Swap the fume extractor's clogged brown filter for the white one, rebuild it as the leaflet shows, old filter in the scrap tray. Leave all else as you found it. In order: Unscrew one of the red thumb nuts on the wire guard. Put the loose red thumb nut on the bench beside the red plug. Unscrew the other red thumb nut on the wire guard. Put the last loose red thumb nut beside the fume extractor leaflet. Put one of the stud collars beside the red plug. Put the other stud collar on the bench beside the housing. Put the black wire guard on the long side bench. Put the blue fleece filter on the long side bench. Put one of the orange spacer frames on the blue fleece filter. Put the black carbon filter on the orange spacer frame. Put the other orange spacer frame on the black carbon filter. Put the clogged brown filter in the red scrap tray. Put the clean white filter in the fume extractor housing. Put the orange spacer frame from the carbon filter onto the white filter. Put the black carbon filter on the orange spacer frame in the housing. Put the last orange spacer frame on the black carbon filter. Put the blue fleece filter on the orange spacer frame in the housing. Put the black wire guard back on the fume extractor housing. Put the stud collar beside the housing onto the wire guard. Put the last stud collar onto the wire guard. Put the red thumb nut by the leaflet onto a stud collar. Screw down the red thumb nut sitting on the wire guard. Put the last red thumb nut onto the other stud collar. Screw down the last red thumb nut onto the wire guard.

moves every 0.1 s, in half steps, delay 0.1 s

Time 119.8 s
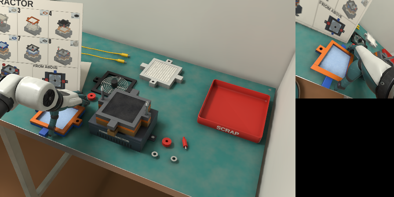C543 R450674416498600501539500592096t515475616i521619616m504619616r487620613l472615594e401624325

R499444502i500501499
R499414502
R517398504
R546402511
R574416516498500499500
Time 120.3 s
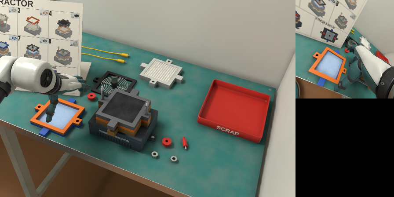C543 R452657416498600502539499592096t515474615i521620615m504621616r487621612l472617592e405623324

R595432521
R606448517498500499500
R613460504
R611476486500500497500
R610494466
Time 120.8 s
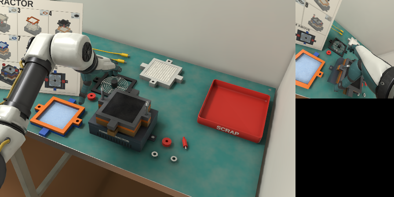C543 R477644419499600500538500592096t515474615i521620615m504621616r487621612l472617592e433613326

R601510454
R595518450
R572528458
R540544475
R514550490
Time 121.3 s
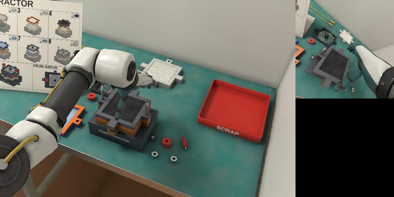C543 R500648409500600500538500592096t515474615i521620615m504621616r487621612l472617592e449599318

R500544500
R499528502
R497516500
Rt500507505i500488507m500488507r500489508l500491508
R497502500t501509506i500498502m500499501r500494504l500495505
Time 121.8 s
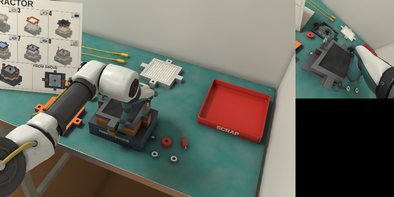C543 R501657408500600500538500592096t515474615i521620615m504621617r487621613l472617592e445602321

Rt501515506i500493503m500496501r500495504l500495504
Rt501527506i499488503m500496499
Rt502538506i499480505m500490501r500494502
Rt502534506r501492503
Rt501533505i499477507m500489503r501490503l500499501
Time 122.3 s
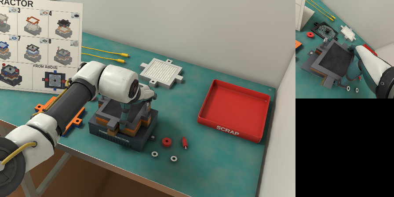C543 R501657408500600500538500592096t515485620i521615618m504615619r487615617l472611597e445603321

R497496500
R497482500t499534505
R497462500i500478506r500493502
R497436500
R498418499
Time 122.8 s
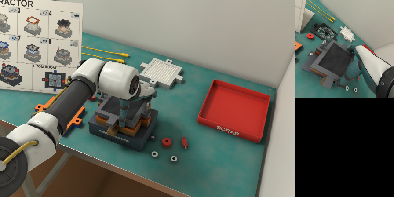C543 R501653408500600500538500592096t516484620i521614618m504614619r487614617l472610598e446601320

R497412500
R493416500
R475432504t499534505r501493502
R450452508
R417472512
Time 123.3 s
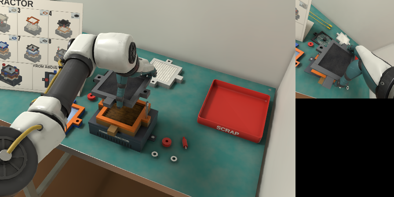C543 R498635408500600500539500592096t515484620i521614618m504614620r487614617l472610598e455589313

R392478516
R380492517t498534505m501491502
R380506517
R383528519
R390542520
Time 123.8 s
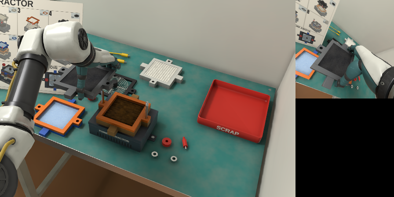C543 R472633412500600501539499592096t515484620i522614618m504614620r488614617l472610598e445600313

R397558517
R405566516
R431586510
R461596506
R486584502t499533505i499478506
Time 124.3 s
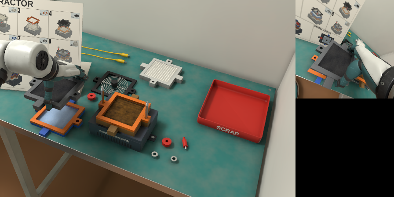C543 R450651415500600500539500592096t514484620i522614618m504614620r488614617l472610598e409622324

R497556500
R500526500
R497510500
hold
hold
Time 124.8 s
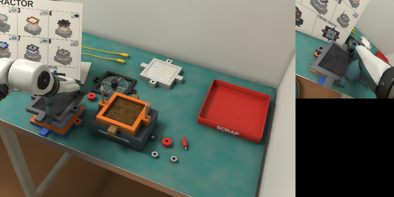C543 R449662415500600500538500592096t514483620i522613619m504614620r488613617l472610598e403623324

hold
hold
R500506503500500503500
R500518503502500504500t499532505r500493503
R500534503502500504500
R500542503502500504500
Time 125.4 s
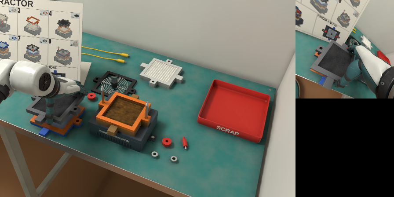C543 R450663416499600501538500592096t514483620i522613619m504613620r488613617l472610598e403623324

R499538502t500532505r500492503
R499526502t500525505i499484505m500494501r500494502
R497514500t500508502i500495502m500498500r500498501
Rt500499499i500501499m500501499r500501499l500501499
R499500502t498496498i500503498m500503498r500503498l500503497
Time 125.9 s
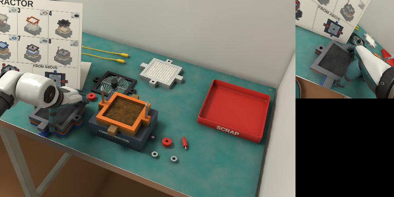C543 R450672416497600502538500592096t515483620i521614619m504614620r487613618l472610598e403623324

Rt499495497i500503497m500504497r500504497l500505496
Rt502496498i500503498
Rt499498498i500501499m500501499
Rt498496498i500500501m500501500r500503498l500503497
R498488499t499496498i500501500m500501500
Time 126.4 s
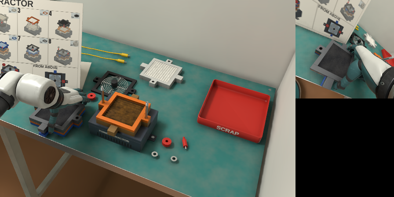C543 R450672416497600502538500592096t516478617i521618616m504618616r487618615l472615594e403623324

R498472499m500502500l500502498
R502448501
R507424505
R529414508i500501500m500501500
R560422516500500497500
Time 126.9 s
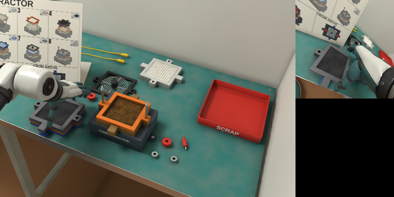C543 R450663416497600502539499592096t515474615i522619616m504620617r487621613l472617592e405623323

R588436518498500496500
R601442521
R608450511497500498500
R610462495
R609480475500502497500
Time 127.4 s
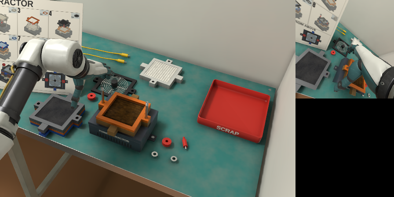C543 R471647420499600501538500592096t515474615i522620616m504620617r487621613l472617592e429615326

R606496458
R597510451
R584516452
R559528466
R529546484
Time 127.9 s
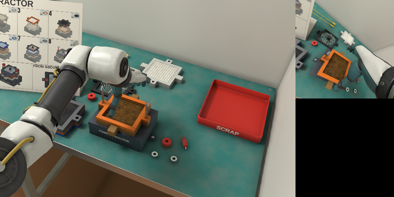C543 R497647410500600500539500592096t515474615i522620616m504620617r487621613l472617592e447600319

R508556496
R497546500
R497530500
R497514500
R498506499t500508505i500493504m500489507r500489507l500491508
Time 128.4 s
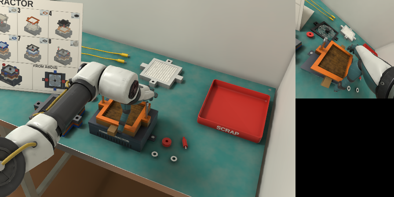C543 R501659408500600500539500592096t515474615i522620616m504620617r487621613l472617592e445603321

R497500500t500511506
R497500500t500510506i500494504m500494504r500495503l500491507
Rt500504502i499500500m500499500r500499500
Rt501505501i499496502m500497500r500497501
Rt501515503i499490503m500493501
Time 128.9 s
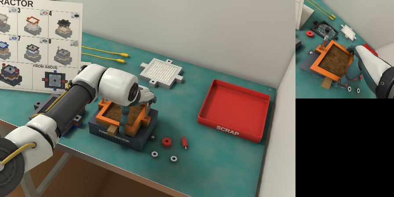C543 R501659408500600501539499592096t514480620i521615619m504614622r487614618l472607600e444604322

Rt501521504i500486504m500490501r501495502
R498496499t501521505m500491502r501495502
R497484498t500524505i500484506m500487504r501494502l500497502
R497468498t499524505
R496444499
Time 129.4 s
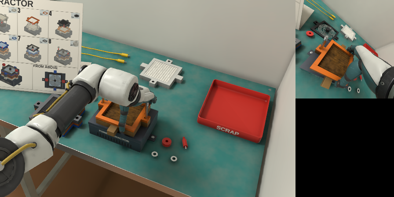C543 R501659408500600501539499592096t515483620i521613619m504613622r488613618l472606601e444603322

R498426499m500488502
R497416498
R497416498
R492424501
R480430503
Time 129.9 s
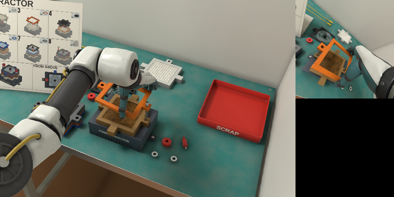C543 R501643408500600500539500592096t514484620i521614620m504613623r488612619l472604602e452594316

R451448507
R423464511
R401478515
R391484518
R388498519
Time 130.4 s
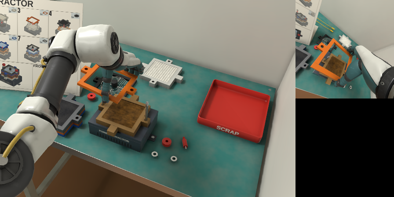C543 R488632410500600500539499592096t516484621i521614620m504613623r488612619l472604602e453590311

R388512519
R391530518t498522504i501484505r499496502
R397542517
R404556517t497521504
R416566514
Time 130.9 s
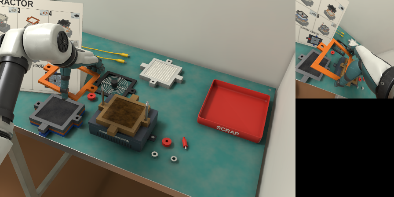C543 R462637414500600501539499592096t516484621i521614620m504613623r487612619l472604602e428614319

R441582510i501485505r500494502
R469590505
R492574501
R497550500
R499524502
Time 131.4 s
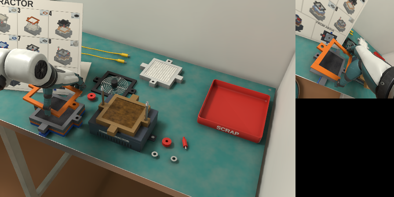C543 R449656416500600500539500592096t515483620i521614620m504613623r487612619l472604602e404623325

hold
R499500502
hold
hold
hold
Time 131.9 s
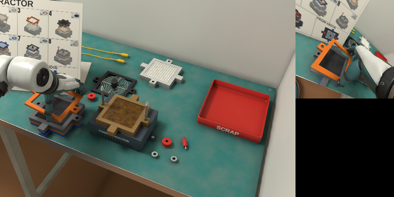C543 R450660416500600500539500592096t515483620i521614620m504613623r487612619l472604602e403623324

R497500500498500496500
R497504500497500490500
R495512504496500485500
R497518505495500479500
R497524505494500481500
R499528502495500487500
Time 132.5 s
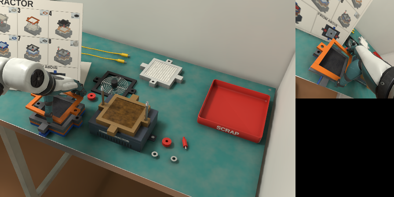C543 R450662416509600498539498592096t515483620i521614620m504613623r487612619l472604602e397625327

R497526500
R498522499t498516503i501489504m500491502r500496501
R499512502t499505502i500496502m500497501r500499500
R499506502t500499499i500501499m500501499r500501499l500501499
Rt500496498i500503498m500503498r500503498l500503498
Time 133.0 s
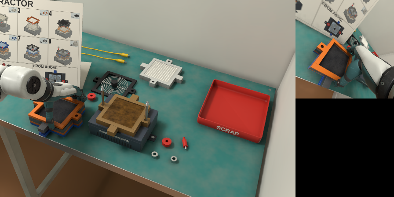C543 R450668416515599496539498592096t515483620i522614620m505614623r488612619l472604602e393625328

R497498500t500496497i500505496m500505496r500505497l500506496
Rt500492494i500508494m500508493r500509494l500511492
Rt500493496i500504497m500505495r500507496l500510492
Rt499496497i500501499r500504497
R499490502t500499500
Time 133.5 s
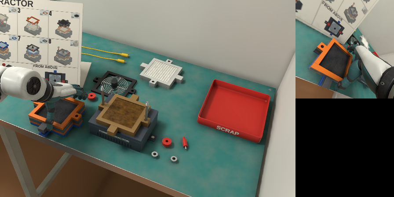C543 R450669416515599496539498592096t515474615i522622614m505621616r487620613l472614595e393625328

R499476502l500501499
R499450502m499499500
R500424500
R511406498502500501500
R532406496501500506500
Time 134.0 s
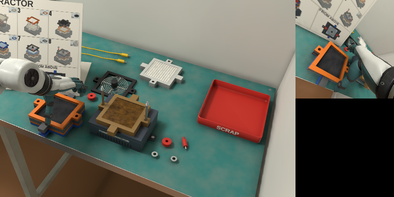C543 R450660416515599496539498592096t515473615i521620615m504621616r487621612l471617592e394625329

R560420491503500510500
R583438488502500514500
R595458484504500515500
R602472484504500515500
R606484485503500512500
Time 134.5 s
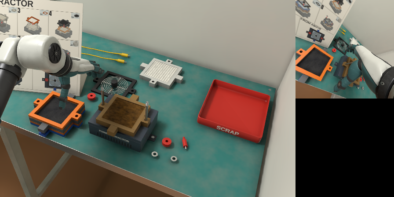C543 R465643413507600498539499592096t515473615i521620615m504620616r487621612l471617592e425616321

R608500484
R606514485502500504500
R602526484
R588532487
R564542489
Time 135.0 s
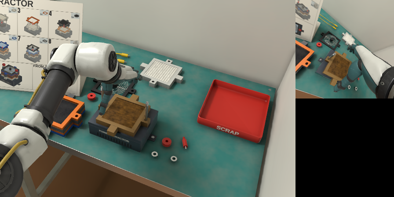C543 R492644410500600500539500592096t515473615i521620615m504620616r487621612l471617592e448599315

R535550496
R513560499
R500560500
R497548500
R497530500
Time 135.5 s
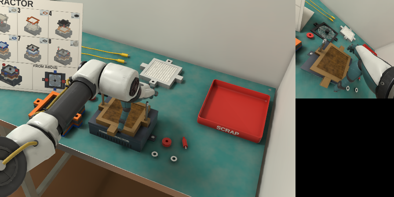C543 R501658408500600500539500592096t515473615i521620615m504620616r487621612l471617592e445603321

R499514502
R497504500t500505503i500491506m500492506r500491506l500493506
R498502499t500512507i500488508m500489508r500489508l500491508
Rt500510506i500494504m500497503r500495504l500496504
Rt500510503i499497500m500501498r500498501l500499501
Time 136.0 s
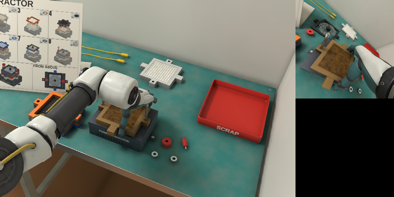C543 R501662408500600500539500592096t515477618i522615619m504615621r487615617l471612597e443605323

R497504498t501522505i499491502m500499498
Rt501524505i499488503m500496499r500496501
Rt501528505i499483505m500493501r500493502
R496500499t501528505i499481505m500492501r500492503
R496488499t500530505i500479506m500490503l501497502
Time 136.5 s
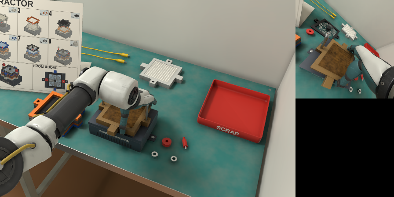C543 R501662408501600500539500592096t515484620i521615618m504615619r487614617l471611598e443605323

R496470499t499532505r501494502
R498442499r501494502
R498420499r501493502
R498410499
R496410499
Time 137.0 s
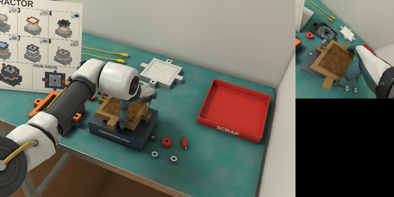C543 R501653408500600500539500592096t515484620i521613619m504613620r488613618l472608600e447601320

R497412500
R502412501500502500500
R522422504500512500500
R546436508500522500500
R571442514500532503500
